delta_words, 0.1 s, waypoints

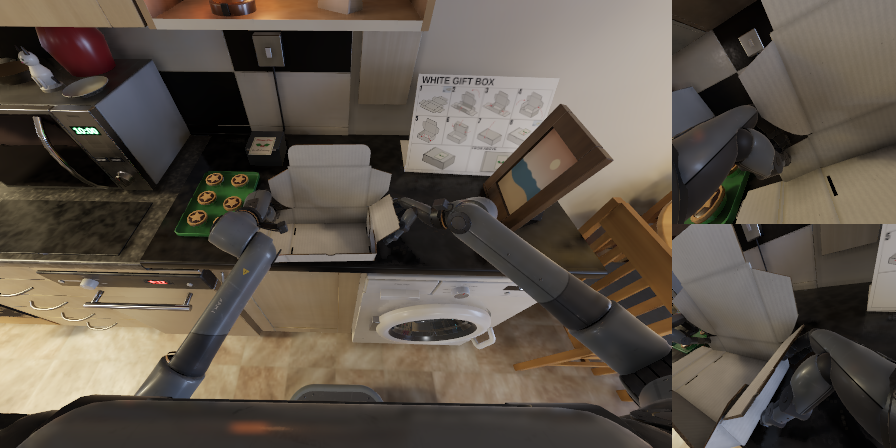R 126 530 404, -74 64 -20, -17 11 98, 79, tips 17 -3 124, 27 89 126, 6 96 124, -13 40 66. L -166 534 452, 19 91 37, 17 34 -93, 0, tips 15 -44 121, 24 -57 126, 6 -56 125, -14 -43 56. Base. Head 1 52. Camera 589, 0 79 61, 100 0 0

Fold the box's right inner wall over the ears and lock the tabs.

R left 4 down 1 away 13 tipnear 4 ccw 5 tipleft 4 open 6t500500500i501512498m500500500r500500500 L right 6 down 4 away 2 tipnear 1 cw 1t506474487i498522490m500517491r500500500 B500500500 E502498
